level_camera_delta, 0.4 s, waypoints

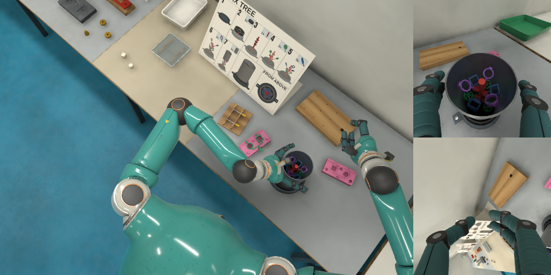R 435 962 351, 3 61 79, -15 79 -60, 24, tips 0 -21 145, 12 20 146, -12 21 147. L 288 1096 265, 79 58 19, 22 1 -98, 126, tips 0 76 146, 12 -74 147, -12 -74 147. Base. Camera 1236, -1 95 32, 100 1 0

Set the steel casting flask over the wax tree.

R500500500t500500500i500500500m500500500 L485406496t500500500i500501500m500501500
